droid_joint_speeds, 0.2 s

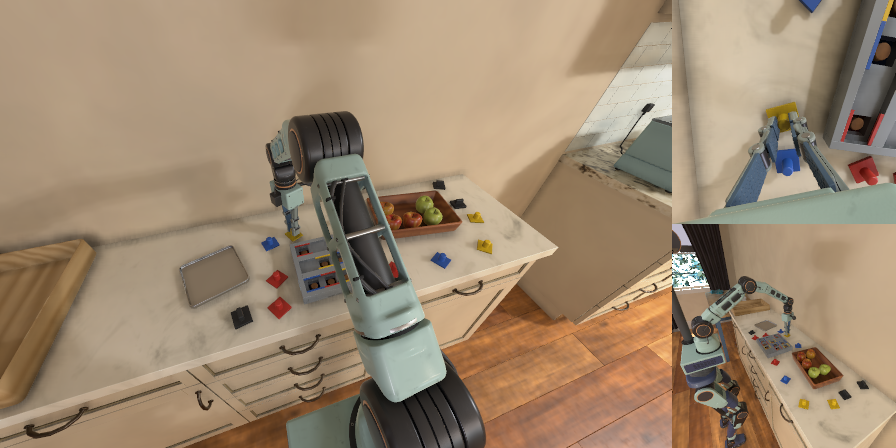R joints -4 50 3 71 -3 58 74, 642 64 37, 0 0 -100, -91 -41 0, 18. Torso joints 395. Base. Camera -1 110 637, 70 -22 -68, -30 -95 0

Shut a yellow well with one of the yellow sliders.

[0.07, -0.23, 0.07, 0.10, -0.04, 0.13, -0.30, 0.93, 0.000, 0.000, 0.000, 0.00]
